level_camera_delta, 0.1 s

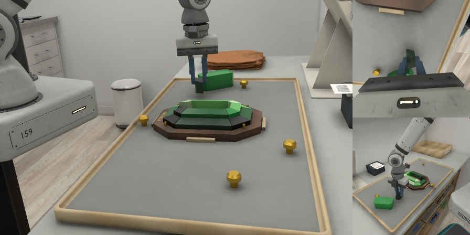R 45 275 1018, 1 100 0, -100 1 4, 21. Camera 340, -2 35 93, 100 7 0

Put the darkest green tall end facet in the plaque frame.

R498466493500488500479
